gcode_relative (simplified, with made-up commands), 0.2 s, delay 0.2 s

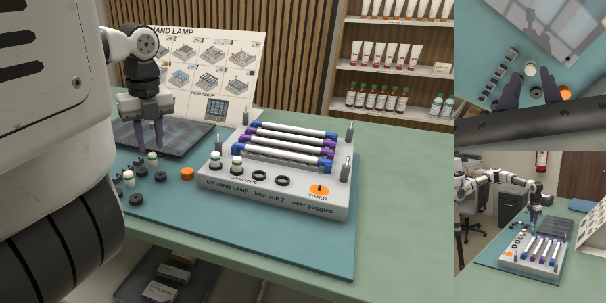R 668 206 69, 0 0 -100, 76 -65 0, 30. Base. Camera 145 -184 394, 82 32 -48, 36 -93 1

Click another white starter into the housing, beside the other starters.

G91 G1 X0.0 Y0.2 Z-15.2
